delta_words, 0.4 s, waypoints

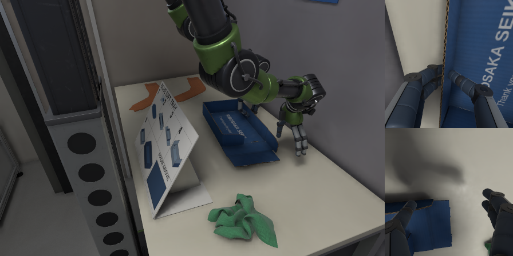R 336 547 750, 6 99 -9, 27 -10 -96, 120, tips 0 -69 145, 12 67 147, -12 68 147. L 247 581 1034, 20 98 3, -95 21 -22, 0, tips 0 6 144, 12 -9 146, -12 -8 147. Base. Camera 625, -2 53 85, 100 4 0

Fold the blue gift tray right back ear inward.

R right 3 down 33 tipaway 0 open 1t500499501i500500500m500499500 L left 1 down 5 near 1 tipaway 0t500488495i500514493m500518491 B500500500
